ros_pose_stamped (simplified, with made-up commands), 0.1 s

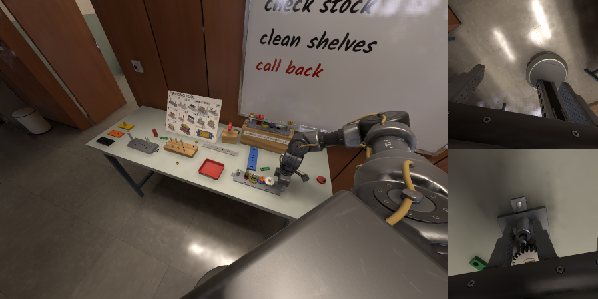R 356 -495 46, 0 0 -100, -66 75 0, 29. L 467 429 470, 0 0 -100, 0 -100 0, 110. Base. Head -28 46. Camera 121 -38 747, 61 -33 -72, -47 -88 0
right_pose: {position: {x: 0.3559, y: -0.4946, z: 0.0459}, orientation: {x: -0.353, y: 0.935, z: 0.000, w: 0.001}}
right_gripper: {position: 0.0286}
left_pose: {position: {x: 0.4669, y: 0.4292, z: 0.4695}, orientation: {x: 1.000, y: 0.000, z: 0.000, w: 0.000}}
left_gripper: {position: 0.1100}
base: {forward: 0.0000, left: 0.0000, turn_left: 0.000}
head: {pan: -0.487, tilt: 0.801}

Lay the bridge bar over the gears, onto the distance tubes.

right_pose: {position: {x: 0.3560, y: -0.4947, z: 0.0517}, orientation: {x: -0.353, y: 0.936, z: 0.000, w: 0.001}}
base: {forward: -0.0002, left: 0.0000, turn_left: 0.000}
